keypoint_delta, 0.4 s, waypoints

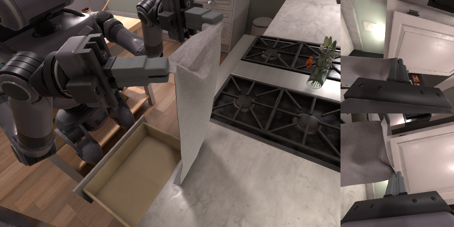R -34 151 217, 100 0 -9, 0 -100 0, 2. L 61 158 359, 63 -10 -77, -6 -100 8, 2. Camera 1537, -10 74 66, 99 13 0

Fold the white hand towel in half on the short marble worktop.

R500499500500495501499504501 L500499500500503500499494501
